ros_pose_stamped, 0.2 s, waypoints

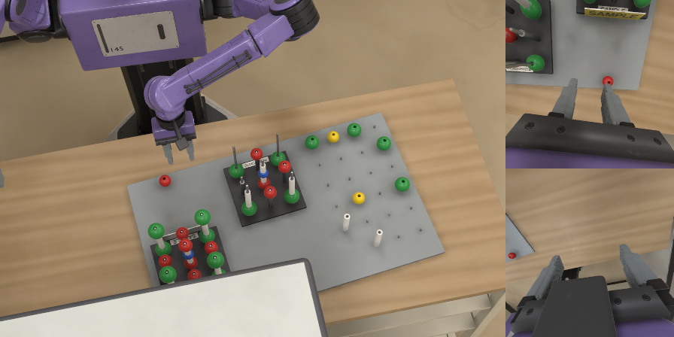R 528 -364 1089, 0 0 -100, 0 -100 0, 94. L 443 74 946, 21 2 -98, 6 -100 -1, 40. Base. Camera 1349 203 2542, -47 2 -88, 12 99 -4
right_pose: {position: {x: 0.5281, y: -0.3636, z: 1.0889}, orientation: {x: 1.000, y: 0.000, z: 0.000, w: 0.000}}
right_gripper: {position: 0.0940}
left_pose: {position: {x: 0.4434, y: 0.0743, z: 0.9458}, orientation: {x: -0.994, y: -0.027, z: -0.104, w: 0.008}}
left_gripper: {position: 0.0401}
base: {forward: 0.0000, left: 0.0000, turn_left: 0.000}

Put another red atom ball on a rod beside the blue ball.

right_pose: {position: {x: 0.5282, y: -0.3632, z: 1.0892}, orientation: {x: 1.000, y: 0.000, z: 0.000, w: 0.000}}
left_pose: {position: {x: 0.4435, y: 0.0286, z: 0.8916}, orientation: {x: -0.996, y: 0.001, z: -0.092, w: -0.001}}
base: {forward: 0.0001, left: -0.0001, turn_left: -0.001}
